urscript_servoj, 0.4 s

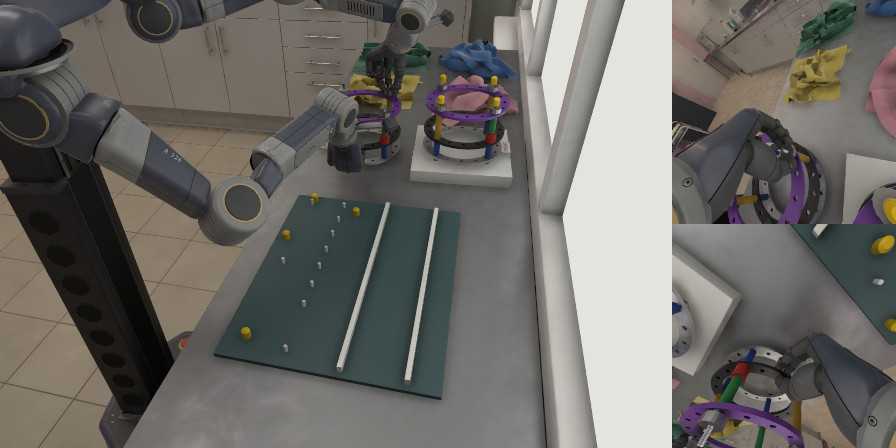R joints -4 54 -63 67 61 -64 153, 495 211 52, 12 94 -31, -4 -31 -95, 0, tips 15 39 123, 23 54 125, 6 52 126, -10 43 56, -22 42 51. L joints 27 94 -104 49 79 -111 139, 566 348 139, 0 0 -100, 53 -85 0, 20, tips 15 -27 124, 24 -62 125, 7 -63 126, -10 -40 66, -21 -39 59. Torso joints 651. Base. Camera 548 -823 641, -9 78 -62, 100 8 -4
servoj([-0.0713, 0.9353, -1.0941, 1.1627, 1.0589, -1.1145, 2.6768]) # right
rq_move(255) # right
set_thumb([0.015, 0.039, 0.123]) # right
set_index([0.023, 0.054, 0.125]) # right
set_middle([0.006, 0.052, 0.126]) # right
set_ring([-0.010, 0.043, 0.056]) # right
set_little([-0.022, 0.042, 0.051]) # right
servoj([0.4727, 1.6397, -1.8071, 0.8488, 1.3704, -1.9451, 2.4345]) # left
rq_move(202) # left
set_thumb([0.015, -0.027, 0.124]) # left
set_index([0.024, -0.062, 0.125]) # left
set_middle([0.007, -0.063, 0.126]) # left
set_ring([-0.010, -0.040, 0.066]) # left
set_little([-0.021, -0.039, 0.059]) # left
set_torso([0.651])
set_base([0.000, 0.000, 0.0000])

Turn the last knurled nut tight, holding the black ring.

servoj([-0.0729, 0.9380, -1.0933, 1.1623, 1.0609, -1.1189, 2.6789]) # right
set_thumb([0.017, 0.064, 0.111]) # right
set_index([0.022, 0.045, 0.122]) # right
set_middle([0.004, 0.028, 0.107]) # right
servoj([0.6336, 1.7195, -1.8539, 1.2260, 1.2598, -1.7135, 2.1504]) # left
rq_move(244) # left
set_thumb([0.015, -0.033, 0.123]) # left
set_index([0.024, -0.060, 0.125]) # left
set_middle([0.006, -0.060, 0.124]) # left
set_ring([-0.010, -0.040, 0.062]) # left
set_little([-0.021, -0.040, 0.055]) # left
set_base([0.000, 0.000, 0.0002])
